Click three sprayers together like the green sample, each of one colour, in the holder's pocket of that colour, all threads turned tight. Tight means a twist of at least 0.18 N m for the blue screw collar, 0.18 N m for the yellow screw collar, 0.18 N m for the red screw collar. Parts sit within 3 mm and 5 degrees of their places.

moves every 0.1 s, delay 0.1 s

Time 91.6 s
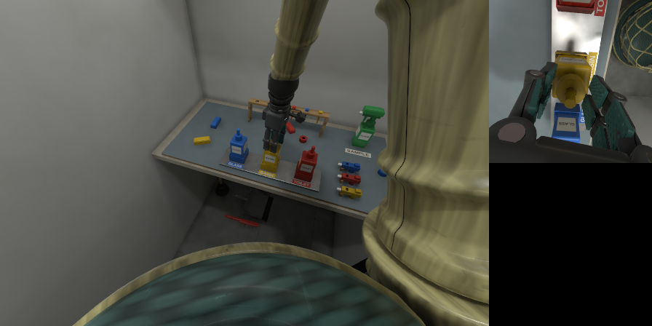C548 R524620381500600500456500410047e521463314

R500500500500441500500
R500500500500441500500
R500500500499442500500e547503509
R500499500499442500500
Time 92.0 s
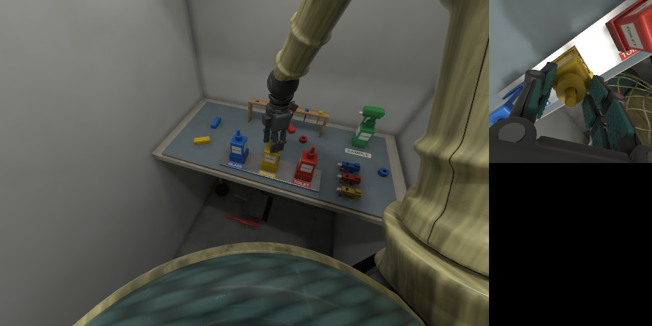C548 R524620381500600500543500410047e541462317

R500500500500442500500
R500500500500442500500e548510511
R499500500500442500500
R500500500500443500500
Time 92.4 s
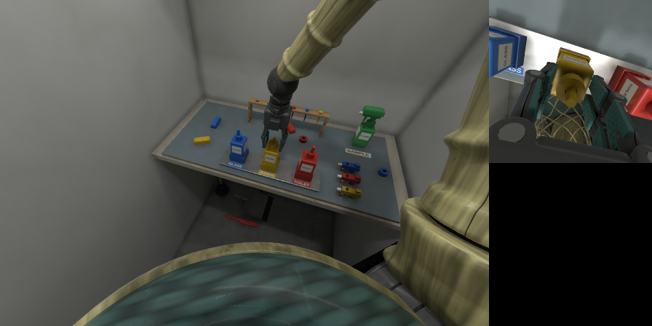C548 R524620382500600500597500477047e562465322

R500500499499442500500e550520512
R500499499499443500500
R500500500500449500500
R499500500500459500479e533519508
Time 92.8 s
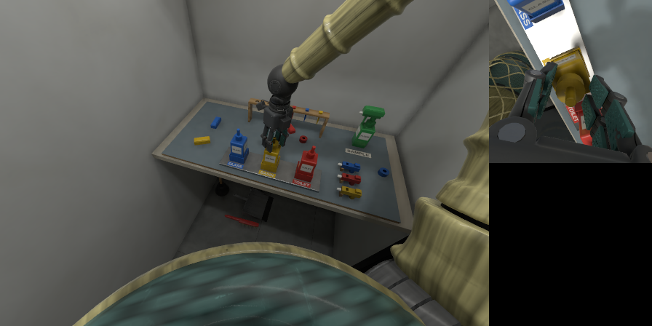C549 R525620381500600500581500559047e583473326

R499500500500476500500
R500501500500495500500
R500501500500517500500
R499501499500534500500
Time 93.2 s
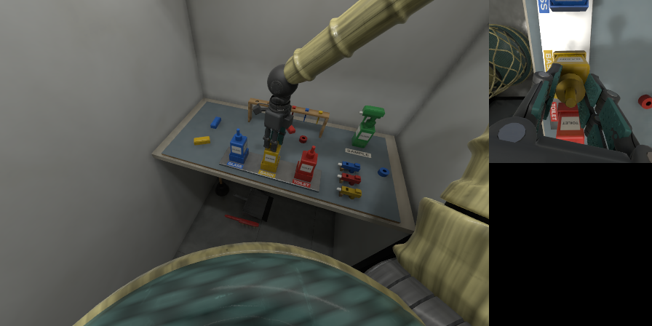C548 R524620382500600500563500577034e592479328

R499501499500547500500
R499501499500555500500e456479491
R499501500500558500500
R499501500500559500500
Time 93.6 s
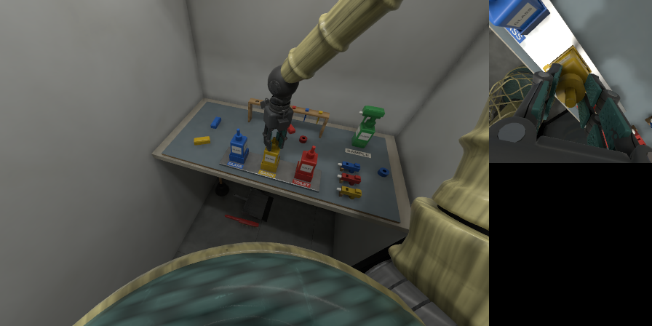C548 R524620381500600500599500516034e577471325

R499501500500558500500e453487491
R499502500500558500500
R499502500501558500500
R499501500501555500500e457494491
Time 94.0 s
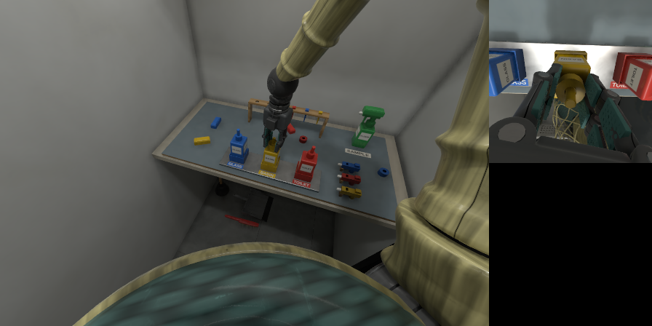C548 R524620381500600499575500434034e556464321

R499501500501545500500
R500502501501534500500
R500502501501525500500
R500501501501519500500
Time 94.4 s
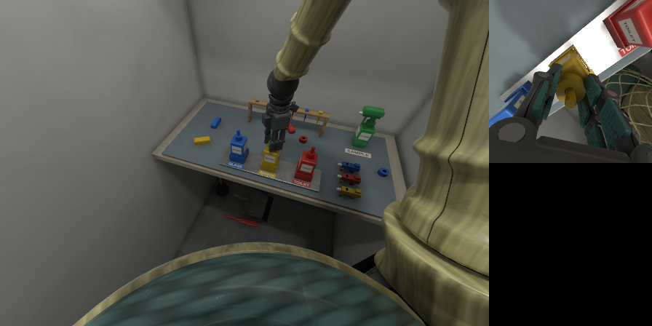C548 R524620382500600500523500403034e541463318

R500502500501516500500
R500502500501516500500
R499502500501516499500
R500502501500516499500
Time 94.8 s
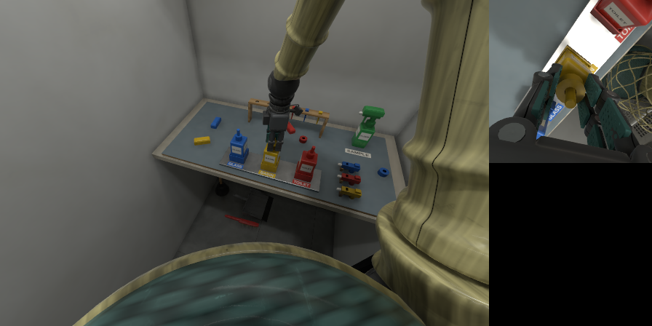C548 R524620381499600500498500400034e535462317

R499500500500500500500
hold
hold
hold
